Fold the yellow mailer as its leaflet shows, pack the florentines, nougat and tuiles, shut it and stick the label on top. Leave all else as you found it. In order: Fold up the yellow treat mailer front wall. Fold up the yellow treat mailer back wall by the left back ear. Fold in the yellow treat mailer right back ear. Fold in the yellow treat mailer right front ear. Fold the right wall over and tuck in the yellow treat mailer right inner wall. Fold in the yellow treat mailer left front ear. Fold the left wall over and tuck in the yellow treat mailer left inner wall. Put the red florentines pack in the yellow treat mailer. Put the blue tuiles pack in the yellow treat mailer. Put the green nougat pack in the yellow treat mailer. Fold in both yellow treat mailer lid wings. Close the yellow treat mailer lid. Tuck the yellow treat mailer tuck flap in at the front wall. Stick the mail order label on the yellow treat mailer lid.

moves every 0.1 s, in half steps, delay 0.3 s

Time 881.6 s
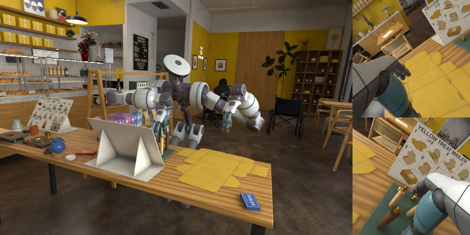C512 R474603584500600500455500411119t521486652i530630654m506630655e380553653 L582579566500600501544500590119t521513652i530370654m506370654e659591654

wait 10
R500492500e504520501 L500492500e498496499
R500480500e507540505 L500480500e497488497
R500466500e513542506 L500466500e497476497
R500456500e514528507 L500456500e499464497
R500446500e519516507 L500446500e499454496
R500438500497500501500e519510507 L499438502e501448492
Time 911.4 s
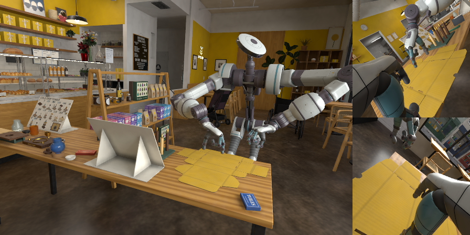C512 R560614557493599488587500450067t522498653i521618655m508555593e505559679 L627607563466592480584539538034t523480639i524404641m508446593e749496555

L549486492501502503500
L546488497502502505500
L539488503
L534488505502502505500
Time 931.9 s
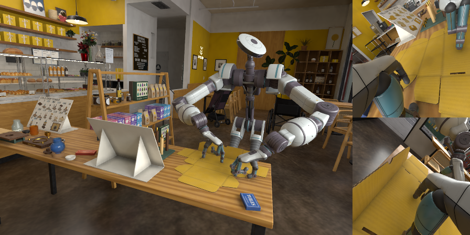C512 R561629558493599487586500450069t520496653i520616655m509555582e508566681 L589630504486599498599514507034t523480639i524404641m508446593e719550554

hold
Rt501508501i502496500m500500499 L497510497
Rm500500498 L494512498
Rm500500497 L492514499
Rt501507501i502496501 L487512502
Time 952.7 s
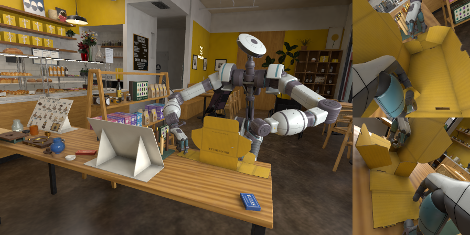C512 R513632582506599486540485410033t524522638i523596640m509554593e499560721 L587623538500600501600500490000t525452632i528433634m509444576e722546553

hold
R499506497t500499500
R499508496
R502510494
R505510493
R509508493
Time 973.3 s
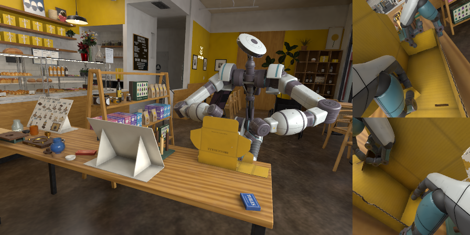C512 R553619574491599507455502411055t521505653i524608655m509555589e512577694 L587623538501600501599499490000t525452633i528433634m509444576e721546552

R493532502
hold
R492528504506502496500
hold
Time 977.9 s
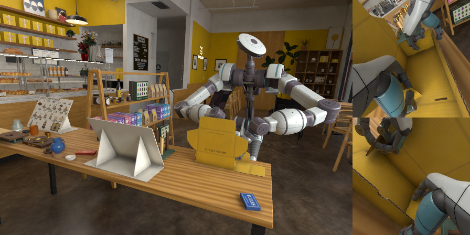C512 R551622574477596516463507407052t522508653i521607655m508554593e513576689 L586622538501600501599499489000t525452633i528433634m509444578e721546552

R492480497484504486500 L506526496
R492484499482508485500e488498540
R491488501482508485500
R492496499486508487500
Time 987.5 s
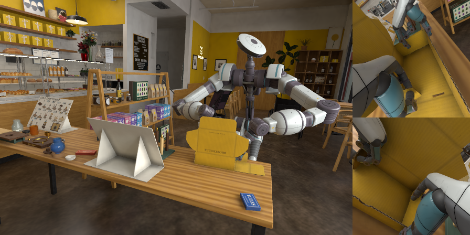C512 R543619569495600506466504406055t522505653i524607656m509555580e509573696 L586623538501600499599499489000t525453632i528434633m509443575e721547553

R493520495
R493522495
R493526495 L505540498
R493528495 L503530497
R493528495 L499518496
R492530497t500510500i498496499 L498508493
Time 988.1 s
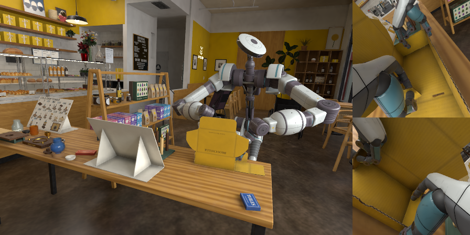C512 R543619569494600506466504406056t521505653i524607657m509556579e509573696 L586623538501600499599499489000t525453632i528434633m509443575e720547553

R494530500 L496500492
R494532500i499496499
R494534500
R494536500t500507500i498501500 L497506497
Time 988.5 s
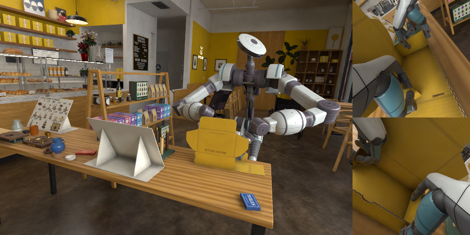C512 R543619568494600505466502406050t521509654i524604656m509555577e509573696 L586623538501600500599499489000t525452633i528433634m509444577e720547552

R494538500t500505500i498504500
R493540502t500503500i498505500m500501503
R493542502t500502500i498506499m500500505
R493544502t500502500i498507499m499500507
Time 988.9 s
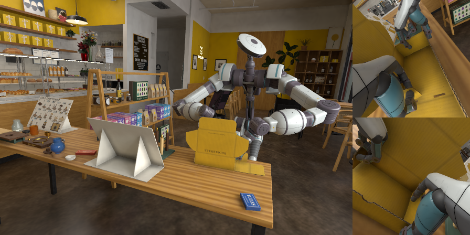C512 R543620568493600504466502406050t521508654i524603656m509555577e509573696 L586622538501600501599499489000t525452633i528433634m509444578e720547552

Rm499500508
R493546502t500502500m499501509
Rt500501500i497506499m500502509
Rm500503509
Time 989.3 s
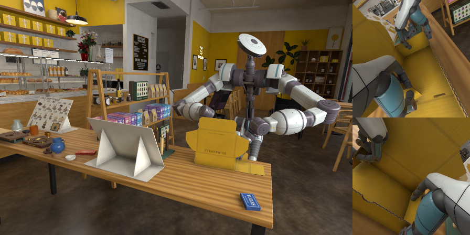C512 R543620568493600503466500406051t521507653i524605656m509553578e509574697 L586622538501600501599499489000t525452633i528433634m509444578e720547552

Ri497506499m499503509
Rt501502500i498503499m499503507
Ri498503499m499502506
R494544500t500499500i497504499m500502506
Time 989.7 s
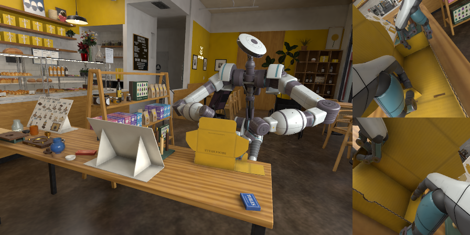C512 R543620569492600502466499406051t521508653i524607655m510551581e509574697 L586622538501600501599499489000t525452633i528433634m509444578e720547552

R495544502t500497500m499505510
Rt500496500
R495544502t500497500i497505500m499506511
Ri496504500m499506511
Ri496503499m499506511
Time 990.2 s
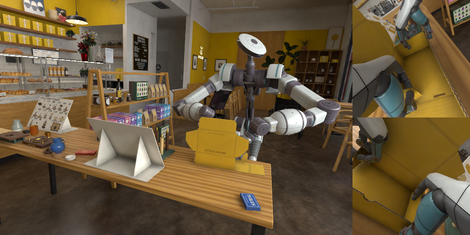C512 R543620569492600502466499406052t521507653i524608655m509550583e509574698 L586622538501600501599499489000t525452633i528433634m509444578e720547552

Ri495502499m499505511
Rm499505511
Ri494501499
R494546498m499505508
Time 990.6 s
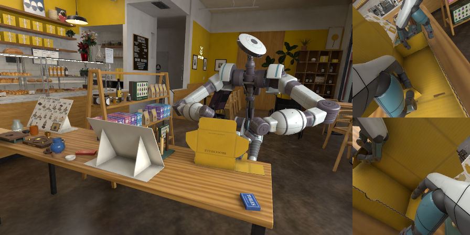C512 R543620569492600501466498406057t521504653i524612655m509552588e509574699 L586622538501600501599499489000t525452633i528433634m509444578e720547552

Ri493501499m499506508
Ri493500499
Rm498507509
Ri492500499
R494544498516502497500i492499499m498507509
R494538498515502499500i491499498m499507509
R496532499516502501500
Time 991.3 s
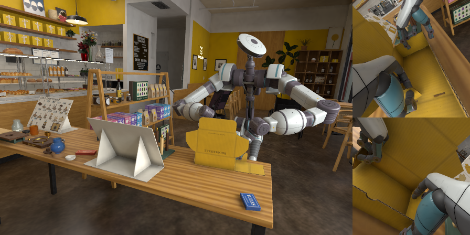C512 R543620569493600500466498406058t521504653i523613655m509553591e509574699 L586622538501600501599499489000t525452633i528433634m509444578e720547552

R496528499517502506500i491497498m499506509
R498524499516502510500i490496499
R500524500515504512500i490494499m499504509
R497526501514504509500
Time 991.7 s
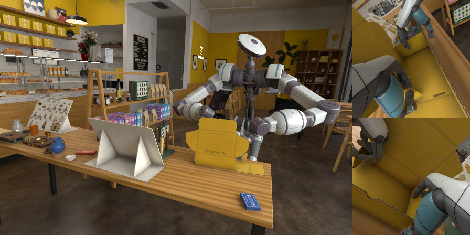C512 R543619570492600502466499406060t521504653i523615654m509555592e509574699 L586622538501600501599499490000t525452633i528433634m509444578e720547552

R495526502511504506500i494494500m499501505
R494528504m499500504
R494532504i495495500m500500503
R492536504m500499503
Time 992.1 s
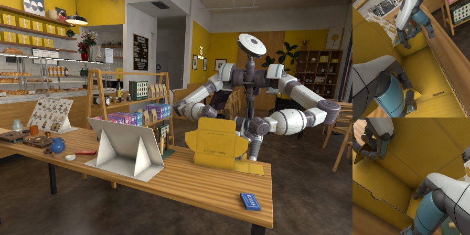C512 R543619569485599506466501406061t521504653i519613654m508558597e510574694 L586622538501600501599499489000t525452633i528433634m509444578e720547552

R492540506i496497499m500499502
R492536506i499500500m500499500
R492524504i501502500m500499499 L501508496
R495516502i502502500m501498499
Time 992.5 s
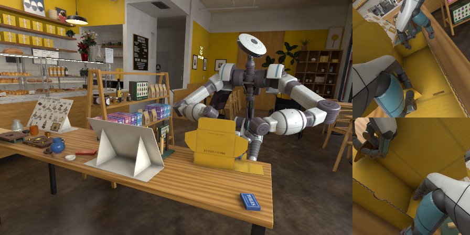C512 R544621569483598507466501406059t521504653i519610655m508557598e510574693 L586622538501600501599499489000t525452633i528433634m509444578e720547552

R495514502m501498498
R495512502
Rm501500497
Rm501499498
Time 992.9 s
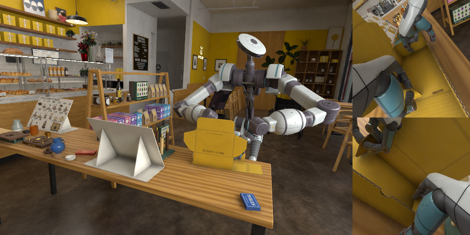C512 R543625570483598509466503406059t521504653i521611655m507556598e511576694 L585622538501600501599499489000t524452633i528433634m509443578e720547552

Rm501499497
Rm501499497
Rt500501500m501500496
R498504499501502498500
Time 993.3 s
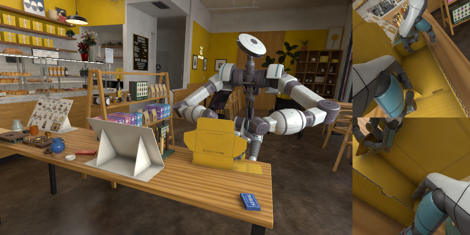C512 R543626570484598509466503406058t521504653i521611654m508555596e511576694 L585622538501600501599499489000t524452633i528433634m509443578e720546552

R505500493501498498500m500499498
R505488491
R503474492
R500464494e490484492
R498462495498500499500m500500501
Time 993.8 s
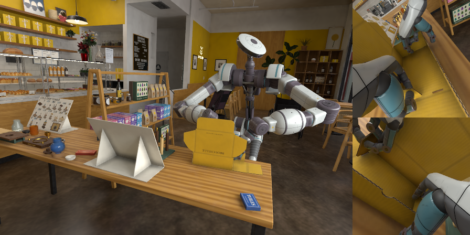C512 R544626569484598510467504406058t521505653i521611654m509555592e511576693 L585622538501600501599499489000t524452633i528433634m509443578e720546552

R492468499496498492500
R485476506495494483500
R485486506496494486500
hold
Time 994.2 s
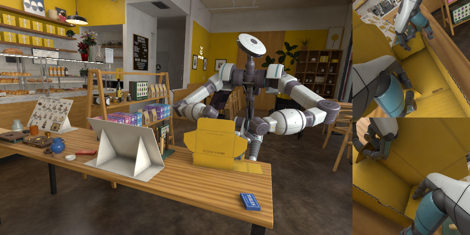C512 R544619568484598509468503405057t521505653i522611654m509554592e510573691 L585622538501600501599499489000t524452633i528433634m509444578e720546552

Ri499499500
hold
hold
R498502499501500498500i499500500
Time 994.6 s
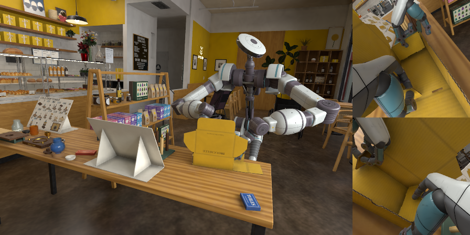C512 R542615568491599506471503404057t521505653i522611655m509554593e508571695 L585622538501600501599499489000t525452633i528433634m509444578e720546552

Li503513492
R492504504499490497500 L503510499
R487506508499474497500 L503512497
R482506511501464496500 L503514497
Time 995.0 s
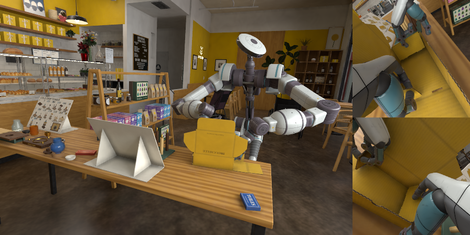C512 R542615568492600506471503404057t521505653i521611654m509554593e508571695 L585622538501600501599499489000t524452633i528433634m509444578e720546552

R480502510503460497500 L503516497
R481502506504460495500 L503518497
R480502504504460495500i500498500 L503520497
R481502500503460497500t500502500i500496500e480466504
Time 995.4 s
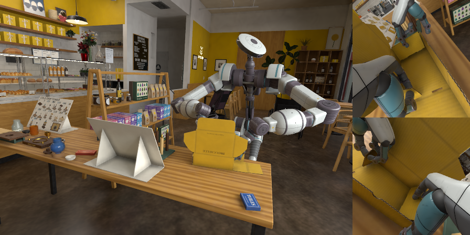C512 R540616570493600504486503401058t521505653i521612654m509554593e505568700 L585622538501600501599499489000t524452633i528433634m509444578e720547552

R480502497503460497500t500506500i501493500m500500497 L504522495
R481502493505460498500t500511500i501489501m500499496
R482502492505460498500t500499500i500499500m500500501 Li503512493
R482502490504460499500t500497500
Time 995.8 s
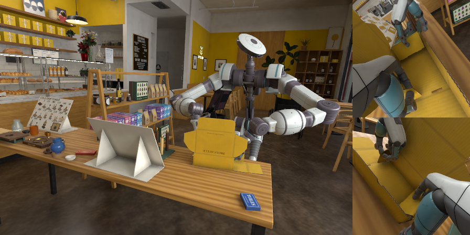C512 R537615571493600504514505401057t521505653i521611654m509554593e501562702 L585623538501600500599499489000t525452633i528433634m509444577e720547553

R482502490504460499500t500497500i499502500
R485500488504460499500t500499500i499501500
R486500487504460499500
R486502487506460500500t500502500i500497500
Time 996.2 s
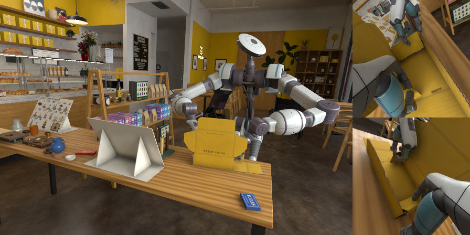C512 R533615570493600505541507409051t521509653i522607655m509554592e499558699 L585623538501600500599499489000t525452633i528433634m509444577e720547553

R486502485506460500500t500506500i501493500m500500498
R490502486506462500500m500500496
R490502486506462502500t500505500i500493500
R490502486506460502500t500498500i500499500m500500502
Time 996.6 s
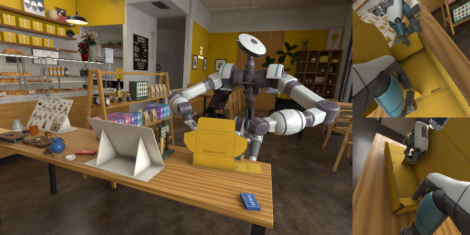C512 R531615568491599505565510424053t521508653i521609655m509554593e499556693 L585623538501600500599499489000t525452633i528433634m509444577e720547553

R491504484506460502500t500498500i500499500
R493504483503460503500
R495506483503462503500i500498500e512486453
R493506489503474503500
